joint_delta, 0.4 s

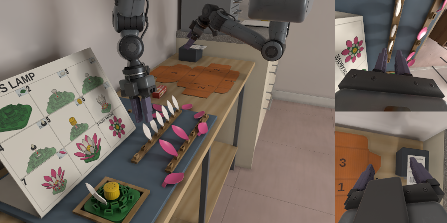R joints -5 3 -1 123 29 -79 -51, 494 -309 133, 60 -11 -79, 27 -90 33, 94. L joints -46 133 -9 118 -38 8 -132, 268 490 100, -25 12 -96, -97 -8 24, 23. Torso joints 437. Base. Camera -158 1121 512, 43 -78 -46, -88 -48 0

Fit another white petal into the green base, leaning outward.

L475491506491509487498500 B500500500
